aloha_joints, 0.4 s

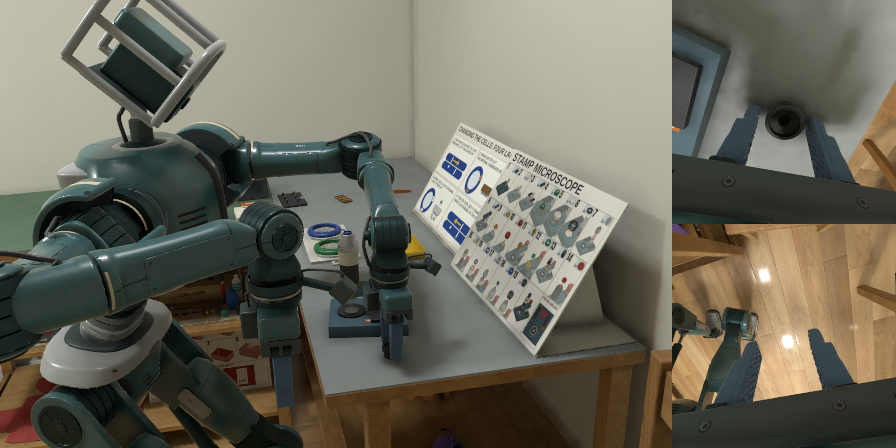R joints 132 76 -123 126 -78 92 29, 342 -321 149, 0 -1 -100, 31 -95 1, 47. L joints 91 15 -103 91 -89 77 -82, 441 8 22, 0 0 -100, 37 -93 0, 47. Torso joints 299. Base. Camera 566 -1007 616, -19 92 -33, 98 19 -5
[1.589, 0.255, -1.794, 1.597, -1.554, 1.352, -1.422, 0.43, 2.303, 1.329, -2.145, 2.198, -1.358, 1.600, 0.509, 0.43, 0.299, 0.000, 0.000, 0.000]

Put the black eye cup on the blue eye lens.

[1.588, 0.253, -1.793, 1.592, -1.553, 1.353, -1.425, 0.23, 2.303, 1.329, -2.145, 2.197, -1.358, 1.600, 0.509, 0.43, 0.299, 0.000, 0.000, 0.000]
